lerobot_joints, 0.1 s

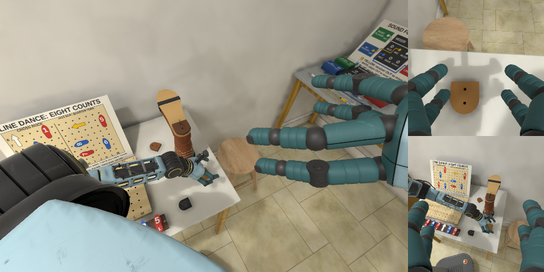R joints 76 39 -38 140 94 -71 116, 295 31 1404, 18 84 -51, 97 -23 -4, 112, tips 19 -66 131, 19 66 131, -19 66 131, -19 -66 131. L joints -11 43 -28 99 33 -29 90, 429 226 848, 56 -31 -77, -48 -88 1, 69, tips 19 43 131, 19 -43 131, -19 -43 131, -19 43 131. Torso joints 872. Base. Camera 115 42 1564, 51 33 -80, 55 -84 0
{"right_j1.pos": 76.5, "right_j2.pos": 38.7, "right_j3.pos": -37.7, "right_j4.pos": 139.9, "right_j5.pos": 94.2, "right_j6.pos": -70.6, "right_j7.pos": 116.1, "right_grip.pos": 100, "right_thumb_x.pos": 18.6, "right_thumb_y.pos": -65.8, "right_thumb_z.pos": 131.2, "right_index_x.pos": 18.6, "right_index_y.pos": 65.7, "right_index_z.pos": 131.2, "right_middle_x.pos": -18.6, "right_middle_y.pos": 65.7, "right_middle_z.pos": 131.2, "right_ring_x.pos": -18.6, "right_ring_y.pos": -65.7, "right_ring_z.pos": 131.2, "left_j1.pos": -10.7, "left_j2.pos": 43.2, "left_j3.pos": -28.2, "left_j4.pos": 99.2, "left_j5.pos": 32.9, "left_j6.pos": -28.8, "left_j7.pos": 90.4, "left_grip.pos": 62, "left_thumb_x.pos": 18.6, "left_thumb_y.pos": 42.9, "left_thumb_z.pos": 131.0, "left_index_x.pos": 18.6, "left_index_y.pos": -42.5, "left_index_z.pos": 131.3, "left_middle_x.pos": -18.6, "left_middle_y.pos": -42.9, "left_middle_z.pos": 131.1, "left_ring_x.pos": -18.6, "left_ring_y.pos": 42.6, "left_ring_z.pos": 131.0, "t1.pos": 871.5, "forward.pos": 0.0, "left.pos": 0.0, "turn_left.pos": 0.0}

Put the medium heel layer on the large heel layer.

{"right_j1.pos": 76.4, "right_j2.pos": 38.7, "right_j3.pos": -37.7, "right_j4.pos": 140.0, "right_j5.pos": 94.2, "right_j6.pos": -70.5, "right_j7.pos": 116.1, "right_grip.pos": 100, "right_thumb_x.pos": 18.6, "right_thumb_y.pos": -65.8, "right_thumb_z.pos": 131.2, "right_index_x.pos": 18.6, "right_index_y.pos": 65.7, "right_index_z.pos": 131.2, "right_middle_x.pos": -18.6, "right_middle_y.pos": 65.7, "right_middle_z.pos": 131.2, "right_ring_x.pos": -18.6, "right_ring_y.pos": -65.7, "right_ring_z.pos": 131.2, "left_j1.pos": -9.6, "left_j2.pos": 41.9, "left_j3.pos": -29.3, "left_j4.pos": 96.0, "left_j5.pos": 33.3, "left_j6.pos": -27.1, "left_j7.pos": 89.0, "left_grip.pos": 62, "left_thumb_x.pos": 18.6, "left_thumb_y.pos": 42.5, "left_thumb_z.pos": 131.0, "left_index_x.pos": 18.6, "left_index_y.pos": -42.6, "left_index_z.pos": 131.2, "left_middle_x.pos": -18.6, "left_middle_y.pos": -43.7, "left_middle_z.pos": 130.8, "left_ring_x.pos": -18.6, "left_ring_y.pos": 43.2, "left_ring_z.pos": 131.0, "t1.pos": 871.6, "forward.pos": 0.0, "left.pos": 0.0, "turn_left.pos": 0.0}
